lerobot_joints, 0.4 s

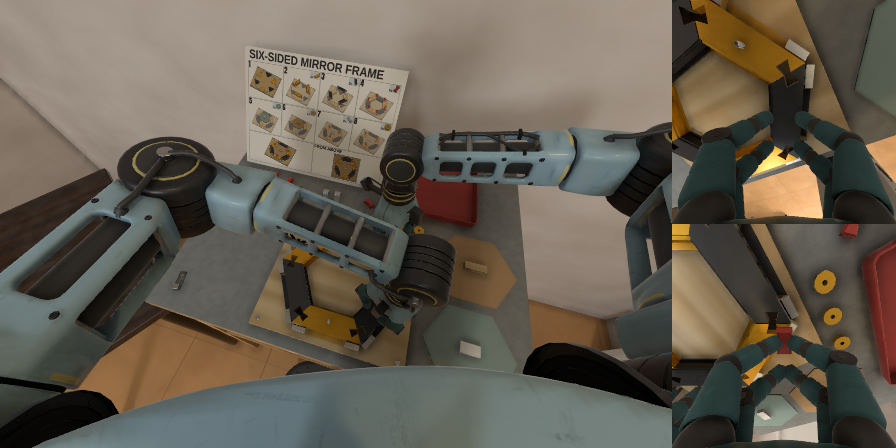R joints 86 44 -103 112 85 -84 119, 396 -161 76, -11 -9 -99, 63 -77 0, 3, tips 19 -9 130, 19 10 130, -19 7 130, -19 -4 131. L joints 83 -10 -103 104 -103 86 -26, 247 -106 77, 8 6 -99, -78 -61 -10, 22, tips 19 19 131, 19 -19 131, -19 -19 131, -19 19 131. Torso joints 752. Base. Head -5 58. Camera 122 -8 587, 53 -5 -85, -9 -100 0
{"right_j1.pos": 86.4, "right_j2.pos": 43.7, "right_j3.pos": -103.1, "right_j4.pos": 111.7, "right_j5.pos": 85.4, "right_j6.pos": -83.7, "right_j7.pos": 119.3, "right_grip.pos": 3, "right_thumb_x.pos": 18.6, "right_thumb_y.pos": -9.1, "right_thumb_z.pos": 130.4, "right_index_x.pos": 18.6, "right_index_y.pos": 10.4, "right_index_z.pos": 130.3, "right_middle_x.pos": -18.6, "right_middle_y.pos": 6.6, "right_middle_z.pos": 130.3, "right_ring_x.pos": -18.6, "right_ring_y.pos": -3.9, "right_ring_z.pos": 130.7, "left_j1.pos": 82.7, "left_j2.pos": -9.9, "left_j3.pos": -102.7, "left_j4.pos": 104.5, "left_j5.pos": -102.6, "left_j6.pos": 86.2, "left_j7.pos": -25.6, "left_grip.pos": 19, "left_thumb_x.pos": 18.5, "left_thumb_y.pos": 18.9, "left_thumb_z.pos": 131.1, "left_index_x.pos": 18.6, "left_index_y.pos": -19.0, "left_index_z.pos": 131.3, "left_middle_x.pos": -18.6, "left_middle_y.pos": -19.1, "left_middle_z.pos": 131.4, "left_ring_x.pos": -18.6, "left_ring_y.pos": 18.9, "left_ring_z.pos": 131.0, "t1.pos": 751.8, "forward.pos": 0.0, "left.pos": 0.0, "turn_left.pos": 0.0, "pan.pos": -5.1, "tilt.pos": 58.0}

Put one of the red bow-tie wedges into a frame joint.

{"right_j1.pos": 84.6, "right_j2.pos": 41.3, "right_j3.pos": -104.4, "right_j4.pos": 111.0, "right_j5.pos": 83.9, "right_j6.pos": -81.3, "right_j7.pos": 122.3, "right_grip.pos": 0, "right_thumb_x.pos": 18.6, "right_thumb_y.pos": 3.3, "right_thumb_z.pos": 124.8, "right_index_x.pos": 18.6, "right_index_y.pos": -9.0, "right_index_z.pos": 120.5, "right_middle_x.pos": -18.6, "right_middle_y.pos": -12.1, "right_middle_z.pos": 119.8, "right_ring_x.pos": -18.6, "right_ring_y.pos": 15.6, "right_ring_z.pos": 119.4, "left_j1.pos": 82.7, "left_j2.pos": -9.9, "left_j3.pos": -102.8, "left_j4.pos": 104.5, "left_j5.pos": -102.7, "left_j6.pos": 86.1, "left_j7.pos": -25.6, "left_grip.pos": 19, "left_thumb_x.pos": 18.5, "left_thumb_y.pos": 18.9, "left_thumb_z.pos": 131.1, "left_index_x.pos": 18.6, "left_index_y.pos": -18.7, "left_index_z.pos": 131.4, "left_middle_x.pos": -18.6, "left_middle_y.pos": -19.5, "left_middle_z.pos": 131.5, "left_ring_x.pos": -18.6, "left_ring_y.pos": 19.0, "left_ring_z.pos": 131.7, "t1.pos": 752.0, "forward.pos": -0.1, "left.pos": 0.0, "turn_left.pos": 0.0, "pan.pos": -5.0, "tilt.pos": 58.0}
